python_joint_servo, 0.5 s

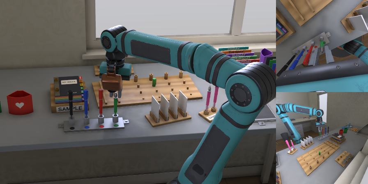R joints -56 -24 123 1 82 -126, 250 286 135, -2 -1 -100, 5 -100 1, 20. Camera -1189 -23 1047, 84 13 -52, 17 -98 3
arm.servo_j([-0.981, -0.420, 2.152, 0.010, 1.433, -2.208])
arm.gripper.move(0.020)

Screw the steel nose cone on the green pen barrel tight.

arm.servo_j([-0.983, -0.420, 2.152, 0.008, 1.433, -2.094])
arm.gripper.move(0.000)
